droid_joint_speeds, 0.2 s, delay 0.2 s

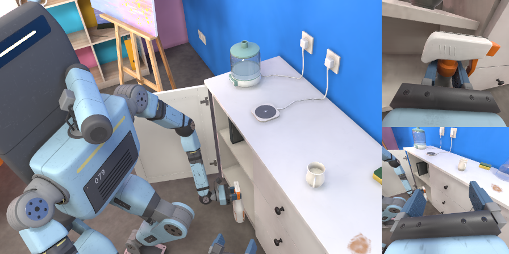R joints 37 18 -20 94 -77 71 -70, 634 -105 934, 3 100 -7, 96 -1 28, 94. L joints 11 37 -81 59 -64 -84 -29, 400 479 355, 88 48 0, 48 -88 0, 33. Torso joints 137. Camera 875 -614 1904, -40 63 -66, 90 42 -14

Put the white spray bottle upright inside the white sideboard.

[0.01, 0.00, -0.01, 0.00, 0.00, -0.01, 0.01, 0.00, 0.00, 0.02, 0.01, 0.04, 0.00, 0.00, -0.02, 1.00, -0.095]
